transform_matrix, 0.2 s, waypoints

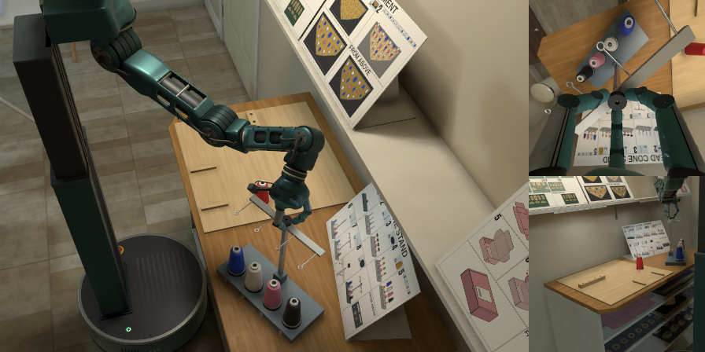R 426 -459 325, 0 0 -100, 73 68 0, 27, tips 0 -21 152, 19 11 153, -19 11 152. Base. Camera 90 -1262 1440, 21 64 -74, 96 -28 4
matrix: -0.683 0.731 -0.001 0.426 0.731 0.683 0.001 -0.459 0.001 0.000 -1.000 0.325; gripper: 0.027; thumb: 0.000 -0.021 0.152; index: 0.019 0.011 0.153; middle: -0.019 0.011 0.152
base: 0.000 0.000 0.000

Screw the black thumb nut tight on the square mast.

matrix: -0.907 0.422 0.005 0.426 0.422 0.907 0.006 -0.459 -0.002 0.008 -1.000 0.324; gripper: 0.030; thumb: 0.000 -0.023 0.151; index: 0.020 0.012 0.152; middle: -0.021 0.012 0.151
